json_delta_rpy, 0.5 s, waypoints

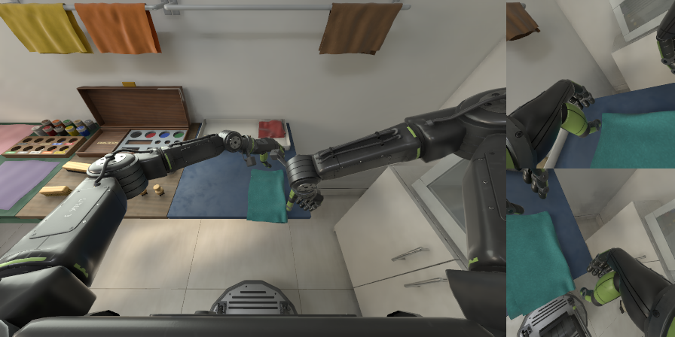R 381 -139 888, -15 23 -96, 55 -79 -27, 35, tips 15 22 124, 21 72 125, 4 72 125, -12 73 121, -27 75 109. L 567 -87 900, 8 -34 -94, -42 84 -34, 35, tips 15 -22 124, 21 -72 126, 4 -72 126, -12 -73 121, -27 -74 109. Base. Head 0 49. Camera 102 -1 1391, 66 0 -75, 0 -100 0

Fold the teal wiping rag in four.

{"right": {"position": {"x": 2.3, "y": 0.1, "z": -0.8}, "rotation": {"roll": -4.2, "pitch": -4.7, "yaw": 4.7}, "grip": 0.39, "thumb": {"thumb_x": 0.1, "thumb_y": -0.3, "thumb_z": 0.0}, "index": {"index_x": 0.0, "index_y": 1.0, "index_z": 0.0}, "middle": {"middle_x": 0.0, "middle_y": 1.0, "middle_z": 0.0}, "ring": {"ring_x": 0.0, "ring_y": 1.0, "ring_z": 0.0}, "little": {"little_x": 0.0, "little_y": 1.0, "little_z": 0.0}}, "left": {"position": {"x": -14.1, "y": 18.7, "z": 0.5}, "rotation": {"roll": 0.4, "pitch": -1.7, "yaw": 3.1}, "grip": 0.40, "thumb": {"thumb_x": 0.0, "thumb_y": 2.0, "thumb_z": 1.0}, "index": {"index_x": 0.0, "index_y": -2.0, "index_z": 0.0}, "middle": {"middle_x": 0.0, "middle_y": -2.0, "middle_z": 0.0}, "ring": {"ring_x": 0.0, "ring_y": -1.0, "ring_z": 0.0}, "little": {"little_x": 0.0, "little_y": -2.0, "little_z": 0.0}}, "base": {"forward": -0.1, "left": 0.0, "turn_left": 0.0}}
